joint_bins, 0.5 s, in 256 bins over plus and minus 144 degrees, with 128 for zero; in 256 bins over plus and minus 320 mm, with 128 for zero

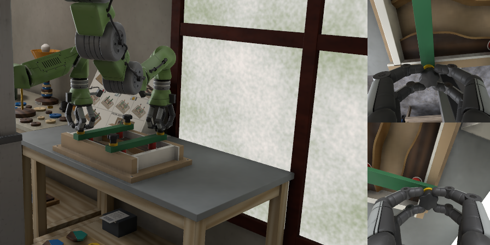R joints -24 27 11 63 136 126 142, 549 13 884, 0 0 -100, 95 32 0, 13, tips 19 -16 129, 18 13 129, -18 15 129, -18 -14 129. L joints -1 -45 55 93 134 130 -142, 332 193 883, 0 -1 -100, -11 -99 1, 18, tips 19 17 130, 18 -17 129, -18 -12 128, -18 15 129. Torso joints 790. Base. Camera -623 -1185 1333, 71 66 -24, 69 -73 4

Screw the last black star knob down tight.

128 124 134 132 121 138 121 58 128 125 128 128 132 129 128 132 129 128 124 128 128 127 133 127 124 133 125 64 128 131 128 128 125 128 128 123 128 128 132 128 128 128 128 128
